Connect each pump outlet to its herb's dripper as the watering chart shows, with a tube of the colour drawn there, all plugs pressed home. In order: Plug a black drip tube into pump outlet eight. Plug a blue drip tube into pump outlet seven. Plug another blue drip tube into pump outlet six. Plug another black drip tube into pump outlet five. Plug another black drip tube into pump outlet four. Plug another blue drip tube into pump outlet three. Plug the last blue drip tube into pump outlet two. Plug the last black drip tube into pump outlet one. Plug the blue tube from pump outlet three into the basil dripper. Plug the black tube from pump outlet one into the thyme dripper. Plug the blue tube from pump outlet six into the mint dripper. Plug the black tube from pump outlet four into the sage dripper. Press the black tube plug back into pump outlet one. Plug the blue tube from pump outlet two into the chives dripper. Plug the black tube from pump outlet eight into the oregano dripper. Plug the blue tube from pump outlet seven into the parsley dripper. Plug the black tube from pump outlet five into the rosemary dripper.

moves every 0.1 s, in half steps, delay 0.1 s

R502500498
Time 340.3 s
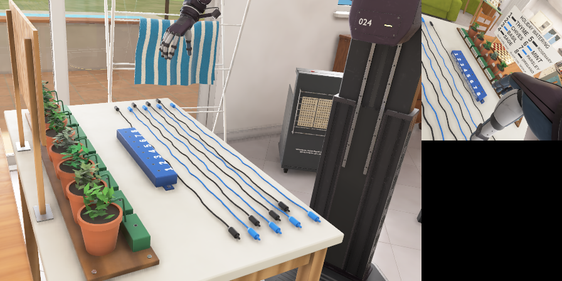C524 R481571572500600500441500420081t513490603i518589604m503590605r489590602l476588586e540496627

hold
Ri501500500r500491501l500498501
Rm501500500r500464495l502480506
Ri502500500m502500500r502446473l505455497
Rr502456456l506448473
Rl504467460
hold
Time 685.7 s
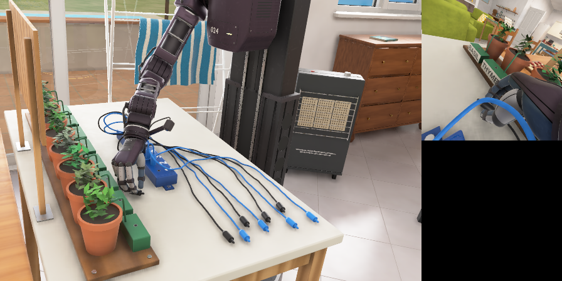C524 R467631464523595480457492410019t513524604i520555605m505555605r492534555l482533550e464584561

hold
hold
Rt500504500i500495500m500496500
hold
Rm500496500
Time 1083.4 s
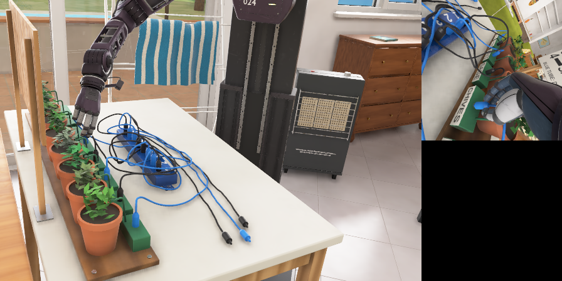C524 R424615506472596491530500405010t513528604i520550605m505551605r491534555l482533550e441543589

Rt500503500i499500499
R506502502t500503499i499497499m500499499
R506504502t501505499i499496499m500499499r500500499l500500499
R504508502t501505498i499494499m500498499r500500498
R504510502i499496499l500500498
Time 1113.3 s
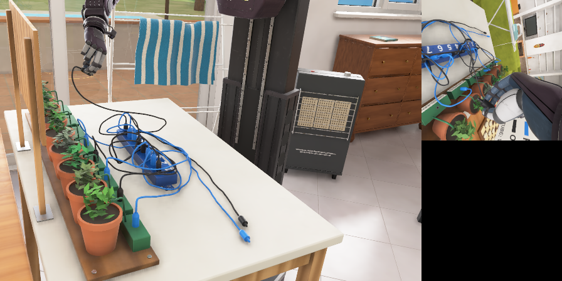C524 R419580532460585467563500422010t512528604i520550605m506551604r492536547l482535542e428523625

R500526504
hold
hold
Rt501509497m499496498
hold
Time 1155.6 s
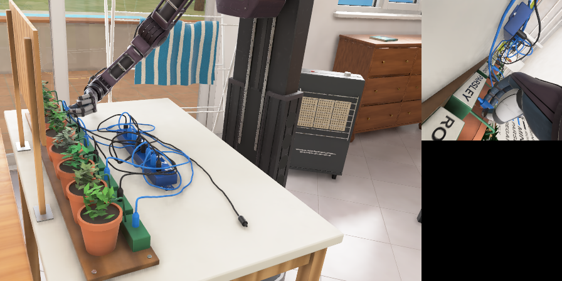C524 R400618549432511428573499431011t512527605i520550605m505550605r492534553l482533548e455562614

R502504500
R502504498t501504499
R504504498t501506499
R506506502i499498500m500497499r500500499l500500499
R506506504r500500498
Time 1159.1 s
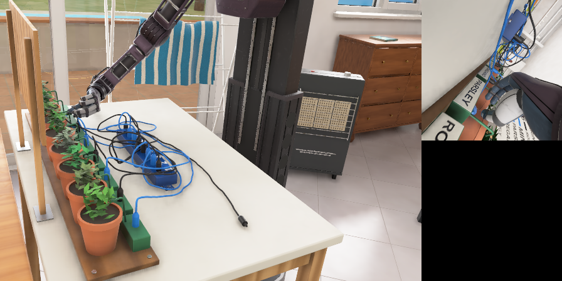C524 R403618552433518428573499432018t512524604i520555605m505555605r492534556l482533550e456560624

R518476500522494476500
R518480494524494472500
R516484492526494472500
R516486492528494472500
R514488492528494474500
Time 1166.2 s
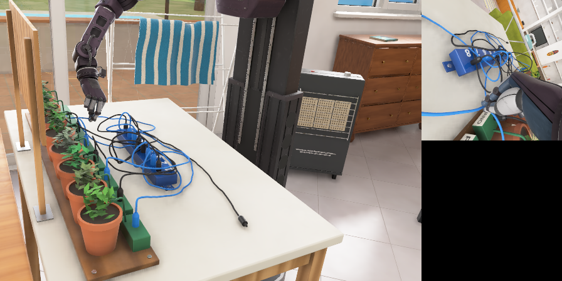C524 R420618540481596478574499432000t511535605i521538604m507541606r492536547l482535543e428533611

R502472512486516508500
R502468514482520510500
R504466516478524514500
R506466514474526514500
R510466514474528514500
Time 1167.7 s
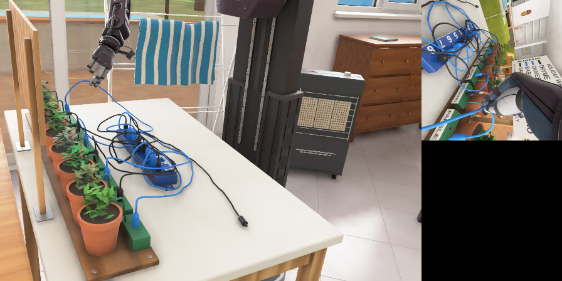C524 R419592551452585477533493406000t511535605i521538604m507542606r492536547l482535543e429513635

R502474510512498494500
R502480506508500496500
R502486504506500496500
R502492502
hold
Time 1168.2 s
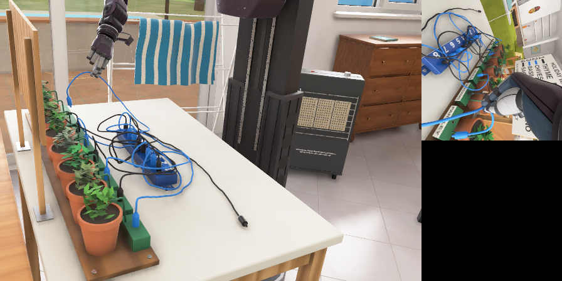C524 R419587553456588483533499406000t511535605i521538604m507542606r492536547l482535543e428507635

hold
hold
hold
hold
hold
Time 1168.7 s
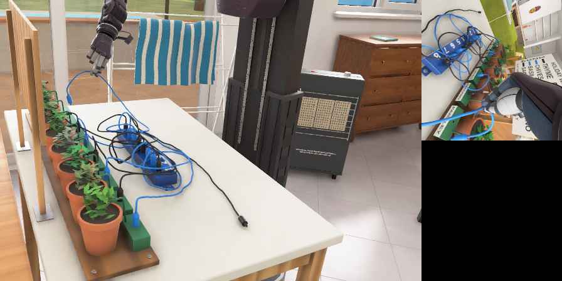C524 R419586553456588484533499406000t511535605i521538604m507542606r492536547l482535543e428507635

hold
hold
hold
hold
hold
hold
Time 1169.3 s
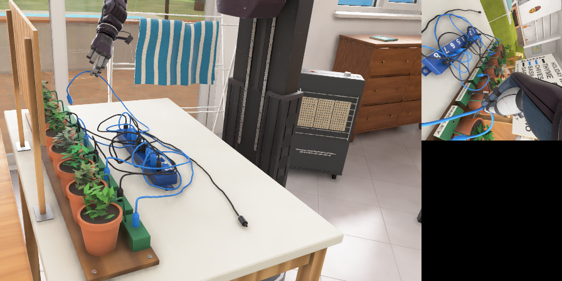C524 R419586553456588484533499406000t511535605i521538604m507542606r492536547l482535543e428507635

hold
hold
hold
hold
hold
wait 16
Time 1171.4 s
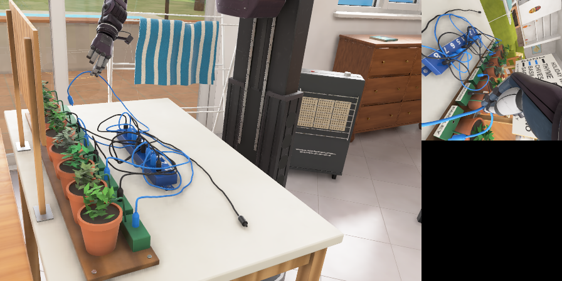C524 R419586553456588484533499406000t511535605i521538604m507542606r492536547l482535543e428507635

hold
hold
hold
hold
hold
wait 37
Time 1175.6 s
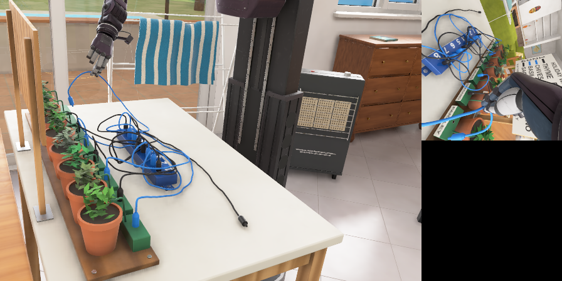C524 R419586553456588484533499406000t511535605i521538604m507542606r492536547l482535543e428507635

hold
hold
hold
hold
hold
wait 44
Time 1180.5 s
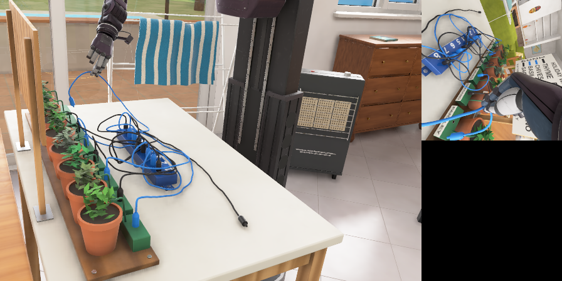C524 R419586553456588484533499406000t511535605i521538604m507542606r492536547l482535543e428507635

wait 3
R506502508
R514504518502502500500
R522508530502504498500
R530512536500506496500
R534518546500506494500
R538520548502506494500
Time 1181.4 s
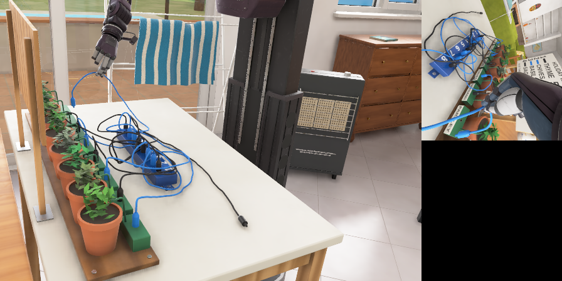C524 R423588560457589486531499405000t511535605i521538604m507542606r492536547l482535543e431508641

R540522550502506494500
R540522548502508496500
R540526546502508494500
R540528546502508494500
R540528546502506494500
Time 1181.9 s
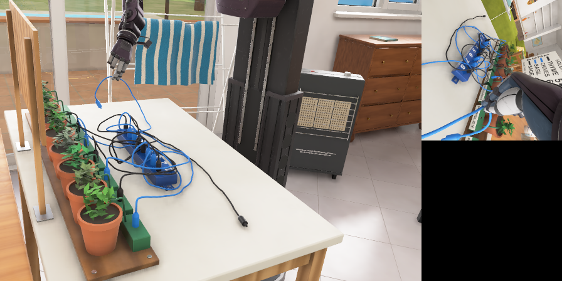C524 R432594572461591489525499403000t511535605i521538604m507542606r492536547l482535543e435508647

R542528546502506494500
R538536540502508494500
R532544530502508494500
R522556516502506496500
R514562502502504496500
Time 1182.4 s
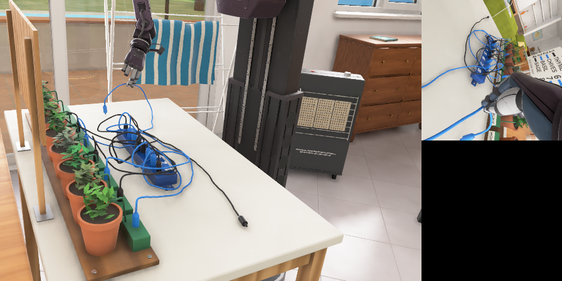C524 R442604583465593493518499402000t511535605i521538604m507542606r492536547l482535543e436512647

R508566488e480546456
R506566480e484552452
R504562474e488552454
R504560474
R502552476
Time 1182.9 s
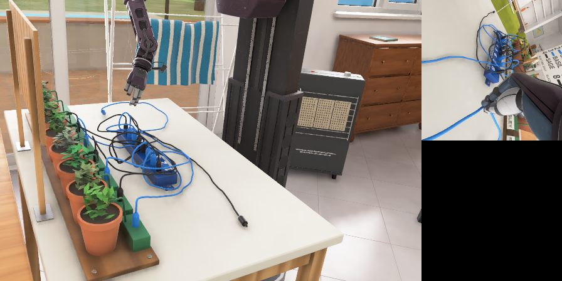C524 R443619580466594494517499401000t511535605i521538604m507542606r492536547l482535543e433522638

R502542478
R502532484
R502522488
R502510494
hold
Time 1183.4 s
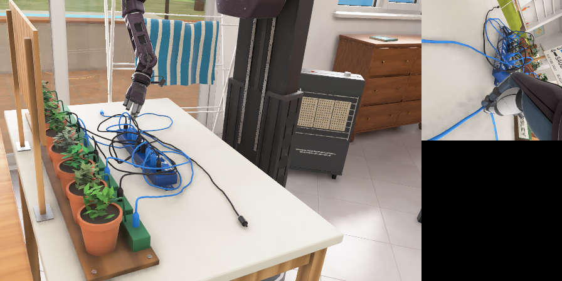C524 R443629575466594494517500401000t511535605i521538604m507542606r492536547l482535543e433531631

R502500498
hold
hold
hold
hold
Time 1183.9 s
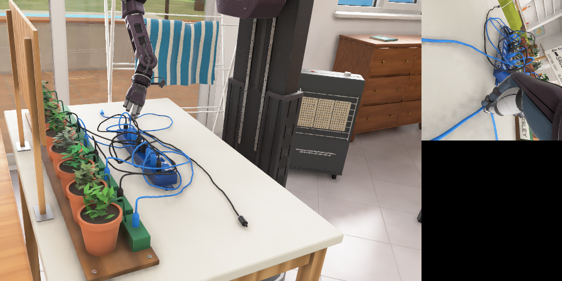C524 R443629575466594494517500401000t511535605i521538604m507542606r492536547l482535543e433531631

R506502496
R512504490
R520506486
R524508482
R524508482
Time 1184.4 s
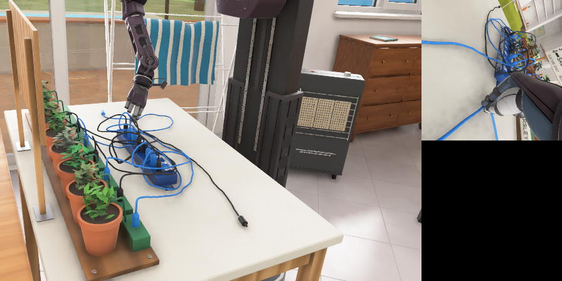C524 R446630573466594494517500401000t511535605i521538604m507542606r492536547l482535543e433534629

R520508484
R516506488
R512504492
hold
Rt503521492i496493497
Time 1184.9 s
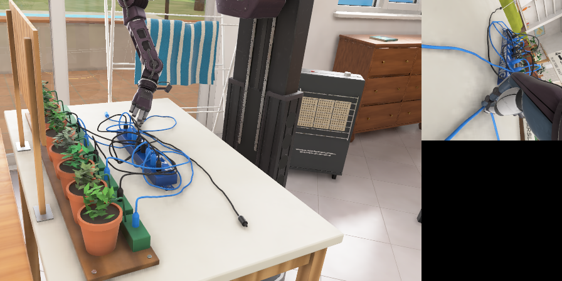C524 R450632571466594494517500401000t511535605i521538604m507542606r492536547l482535543e434536626

Rt504522491
hold
Ri496492496
hold
Rt503520492i496494497m497492495r500500501
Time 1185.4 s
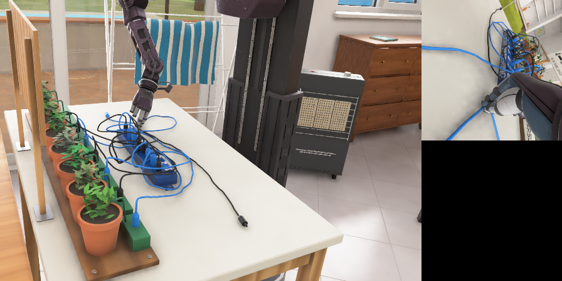C524 R450632570466594494517500401000t511535605i521538604m507542606r492536547l482535543e434536626

Rt502508497i498502500m498499497r500500503l501499503
Rt502494499i499511501m499509499r500498506l501497504
Rt502488499i500516501m501512499r500499504l500499504
Rt503485500i500515501m500512500l500499502
Rt501490500i500515501m500507500r500500502l500500501
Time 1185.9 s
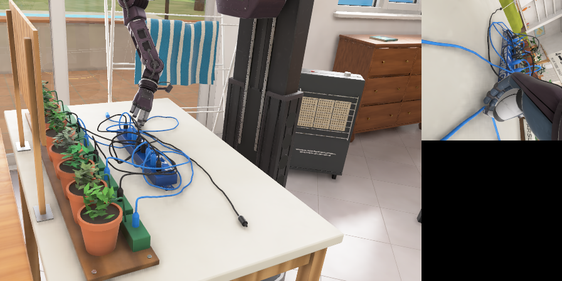C524 R450632571466594494517500401012t512526604i520549604m505553605r492534552l482533547e434536626

Rt500497500i500513501m500502500l500500501
Rl500500501
Ri500507501r500500502l500500501
Rl500500501
Ri501503501l500500501
Rl500500501
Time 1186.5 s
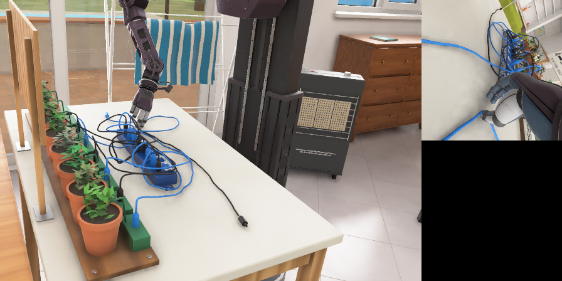C524 R450632571466594494517499401021t512523604i519559605m505555605r492534555l482533549e434536626

R500492498i501502501
R500478498i501501501e492482502
R498458500i500497500
R494442504i500495500
R488434514
R478436524i500497500
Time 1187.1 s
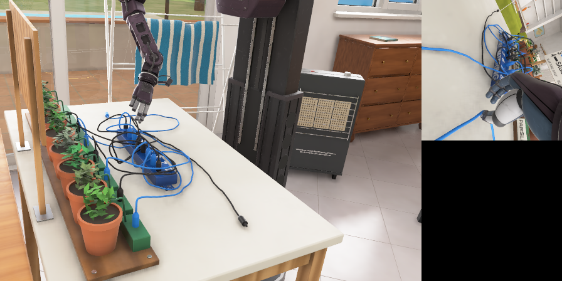C524 R449623571466594494517500401020t512523604i520557606m505555605r492534555l482533550e432528631

R474444530
R476452528
R484468520
R492484508
hold
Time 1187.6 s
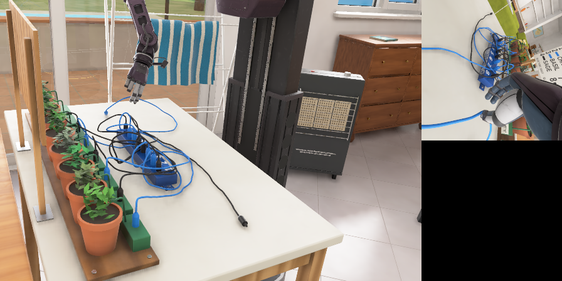C524 R444612578466594494517500401019t512523604i520555605m505555605r492534555l482533550e433518640

hold
hold
hold
hold
hold
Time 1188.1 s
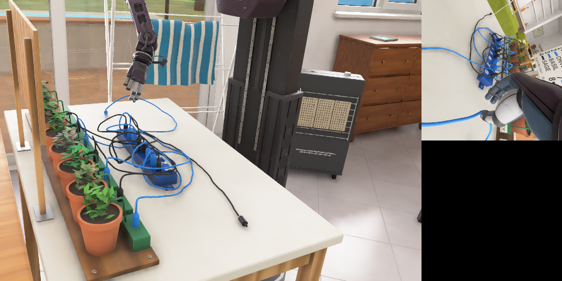C524 R444611578466594494517500401019t512523604i520555605m505555605r492534555l482533550e433518640

hold
hold
hold
hold
R502512498t500494500i500507500m500506500
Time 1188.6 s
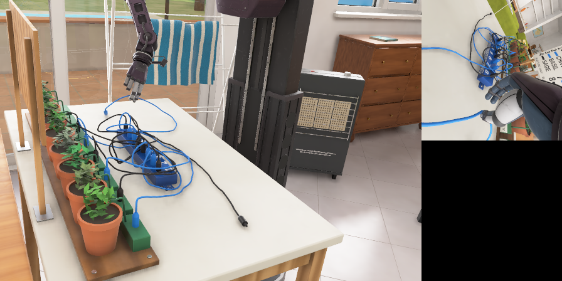C524 R444611578466594494517500401019t512523604i520555605m505555605r492534555l482533550e433518640

R504524496t500492500i500509500m500508500
R506538496
R508548496e496534472
R510556496i500501500
R510556496
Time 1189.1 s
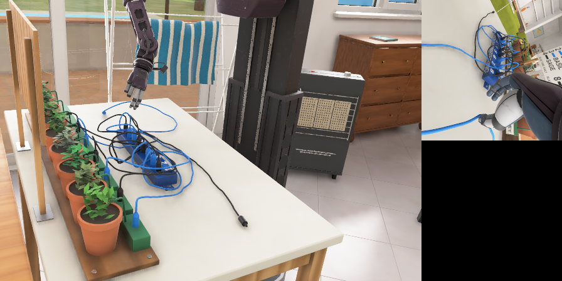C524 R445620577466594494517499401035t512516604i520563606m505563605r492534555l482533550e432525635

R508550498
R506542498
R506532498
R504520498
R502510506
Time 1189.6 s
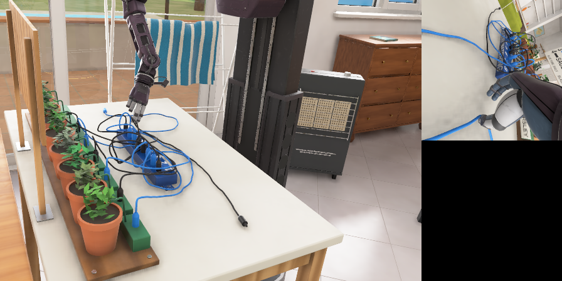C524 R446630577466594494517500401036t512515604i520563606m505563605r492534555l482533550e434532631

R500500514
R498488520
R498474520
R498458516
R498446510
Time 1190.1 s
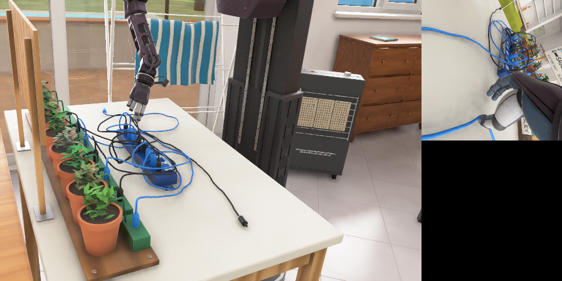C524 R446628581466594494517500401036t512515604i520563606m505563605r492534555l482533550e434528635

R494442510
R490442512
R484446514
R478452516
R478460516
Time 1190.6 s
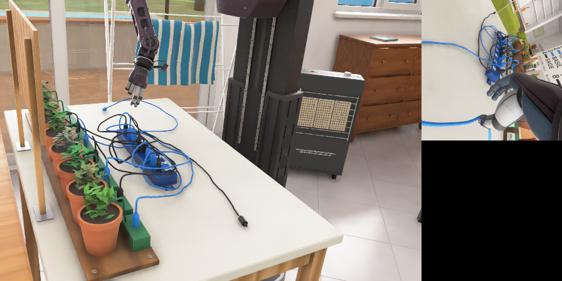C524 R443614585466594494517500401036t512515604i520563606m505563605r492534555l482533550e435516644

R482468514
R492480506
hold
R500498498
hold
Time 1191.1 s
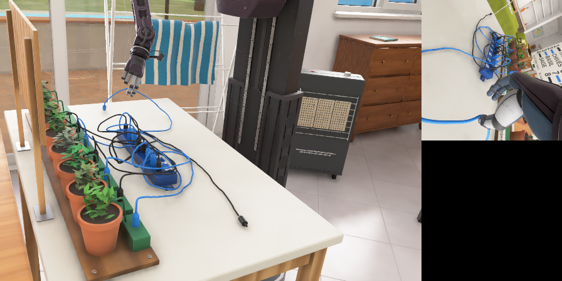C524 R440609587466594494517500401036t512515604i520563606m505563605r492534555l482533550e436512647

hold
hold
R504504496t500494500i500506500m500506500
R506508492500500498500t500482500i500518500m500518500
R510512488500500496500t500475499i500524499m500525500
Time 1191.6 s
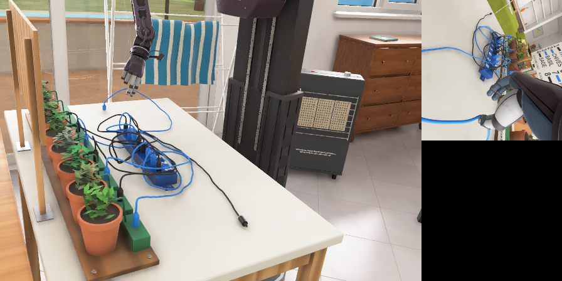C524 R440609587466594494517500401038t512514604i520564606m505564605r492534555l482533550e436512647

R512516486500500494500m500520500
R514520484500500494500i500509498
R516522484500500494500
R516522482500500494500e490522476
R516524482500500494500e490522474
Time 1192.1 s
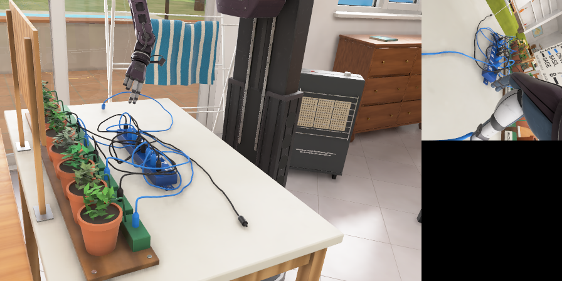C524 R443614584471595494517498401081t512490603i520589604m506589605r492534555l482533550e434517643

R514522482498500494500
R516522482498500494500
R518524482500500494500
R516524482500500494500
R516522482500500494500
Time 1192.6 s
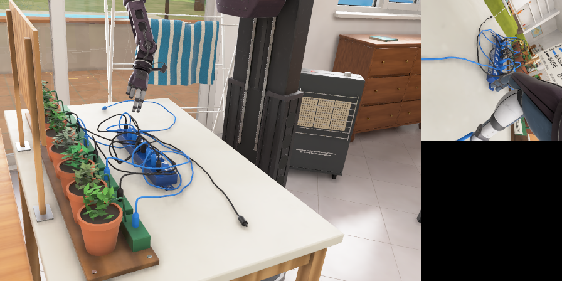C524 R447619580476597493517497401081t512490603i520589604m506589605r492534555l482533550e433522638

R516522482500500494500
R516522482500500494500
R516522482498500494500
R514520484498500494500
R512516488500500496500
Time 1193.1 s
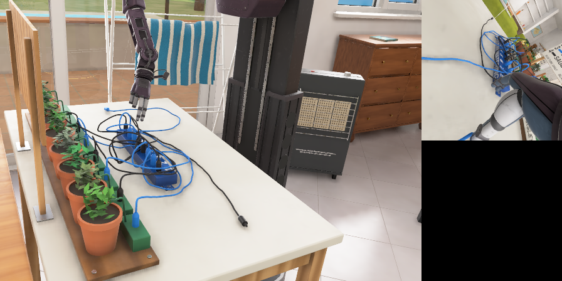C524 R450625576481598492517495402081t512490603i520589604m506589605r492534555l482533550e433528634

R510512490
R508508494500500498500
R504504496
hold
hold
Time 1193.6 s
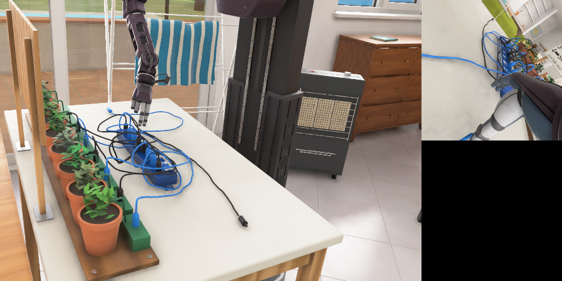C524 R452628574484598492516494402081t512490603i520589604m506589605r492534555l482533550e434531632

hold
hold
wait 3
Rt503516501i498493501m498487500
Rt504526502i498482503m498480500
Rt504528501i499480503m497484502
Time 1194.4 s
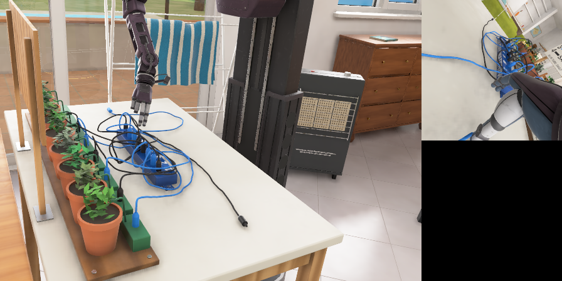C524 R452628574484598492516494402081t513493604i520587604m505587605r492534555l482533550e434531632

Rt503519500i501480501m499481497
Ri501480499m500482496
Ri500481497m501482495
Ri498481495m501484492
Ri498482493m501484491
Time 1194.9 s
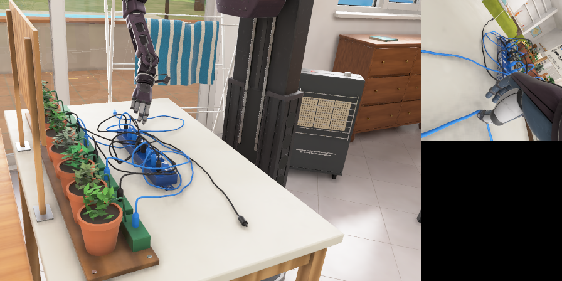C524 R452628574484598492516494402020t517521605i519552605m503554602r492534555l482533550e434531632

Ri498484492m501485490
Ri499488493m500487489
Ri499492493m501488488
Ri500495495m500492489
Ri500497495m500495492
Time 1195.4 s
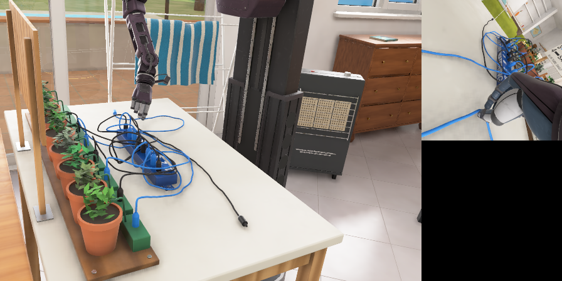C524 R452628574484598492516494402000t517522605i517531594m505531584r492534555l482533550e434531632

Rt501517497i500498495m500498496
Rt503529491i500498495
Ri500497495
Rt503523491i499494493
Ri499493491
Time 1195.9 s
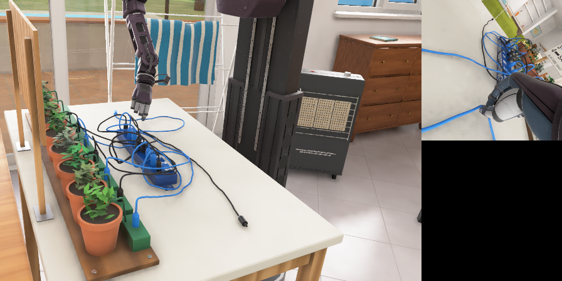C524 R452628574484598492516494402000t518530605i517534591m505528579r492534555l482533550e434531632

Ri499492491
Ri499492491
Ri499491491
hold
hold
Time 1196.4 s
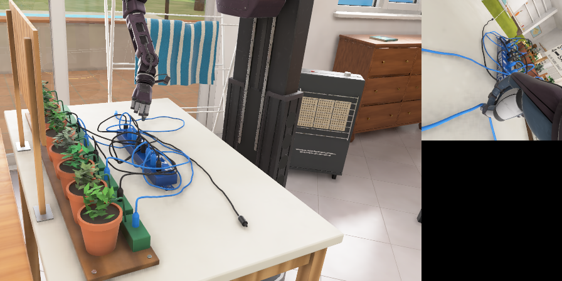C524 R452628574484598492516494402000t518532603i517535588m505528579r492534555l482533550e434531632

Ri500500504m500507510
Ri500514509m499511512
Ri500514509m499511512
Ri500512508m499513511
Rm499514509
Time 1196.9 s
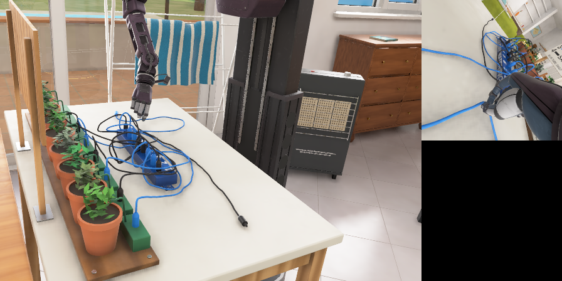C524 R452628574484598492516494402000t519538602i517545594m504539591r492534555l482533550e434531632

Ri500504504m500515509
Rm500512507
Ri500504504m500508505
Ri500504504m500505504
Ri500503503m500503502
